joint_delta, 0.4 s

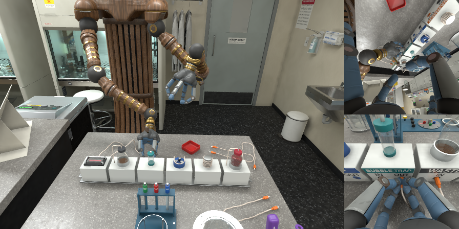R joints -16 59 -104 53 10 -64 -117, 776 245 51, 81 1 -59, -41 -71 -57, 4, tips 0 -8 177, 9 4 177, -1 16 180, -16 2 180. L joints 74 48 -62 113 68 -101 -85, 646 397 354, 32 -35 -88, 34 91 -24, 35, tips 0 28 162, 146 0 158, 0 -27 162, -146 0 157. Torso joints 491. Base. Camera 1658 391 812, -88 -1 -47, -2 100 2

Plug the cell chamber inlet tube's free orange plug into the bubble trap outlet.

R498495498500486491512496t500503499i494497497m501489495r511499494 L500500500501500500500501t500499500i500500500m500500500r500500500 B501500499
